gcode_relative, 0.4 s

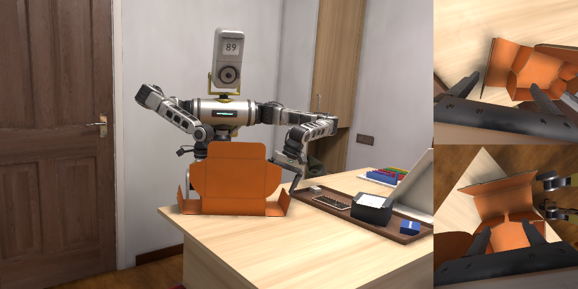R 477 -111 75, -1 0 -100, -100 4 1, 66. L 482 170 92, -1 -33 -94, 2 -94 33, 108. Base. Camera 1751 -172 507, -98 8 -20, 8 100 4

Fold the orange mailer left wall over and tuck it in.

T1 G91 G1 X0.0 Y0.0 Z0.0 A0.0 B0.0 C0.0 S67.2
T2 G91 G1 X0.0 Y-19.7 Z-55.8 A7.9 B-0.5 C-1.7 S108.4
